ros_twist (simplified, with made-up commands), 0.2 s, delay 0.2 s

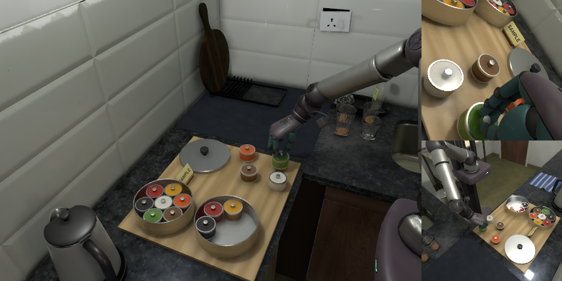R 477 -307 80, 0 0 -100, 80 59 0, 5, tips 14 33 124, 24 53 126, 6 53 125, -9 40 61, -21 40 56. Base. Camera 267 593 834, 37 -70 -61, -90 -44 -5

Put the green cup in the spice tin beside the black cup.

twist: {linear: {x: 0.033, y: 0.207, z: 0.076}, angular: {x: -0.01, y: -0.01, z: 0.24}}
gripper: {position: 0.000}
thumb: {thumb_x: 0.004, thumb_y: 0.007, thumb_z: -0.002}
index: {index_x: 0.000, index_y: 0.000, index_z: 0.000}
middle: {middle_x: 0.000, middle_y: 0.000, middle_z: 0.000}
ring: {ring_x: 0.000, ring_y: 0.000, ring_z: 0.000}
little: {little_x: -0.001, little_y: 0.003, little_z: -0.007}
cmd_vel: {linear: {x: 0.000, y: 0.000}, angular: {z: 0.00}}
